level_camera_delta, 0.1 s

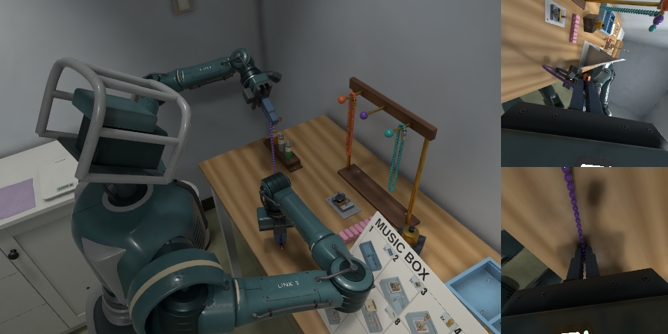R -8 876 686, 0 100 0, 100 0 7, 6. L -1 620 911, 38 51 -77, 23 -86 -46, 6. Base. Camera 1690, -7 65 75, 99 11 0

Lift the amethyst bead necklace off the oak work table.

R500499498500500500494 L500500500500500500497 B500500500
